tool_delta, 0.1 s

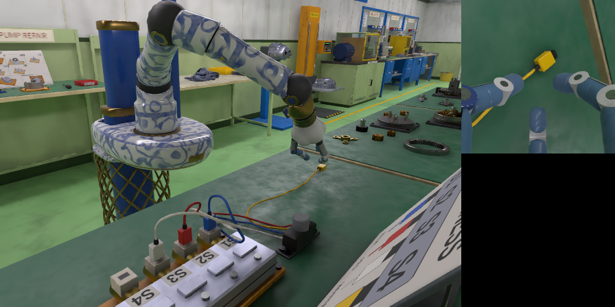R 247 309 860, 38 80 47, 92 -33 -19, 33, tips 0 -25 147, 22 12 147, -21 12 146. Base. Camera 376, 0 34 94, 100 -1 0

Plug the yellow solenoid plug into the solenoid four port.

R509509517497504506499t500500500i500500500m500500500 B500500500
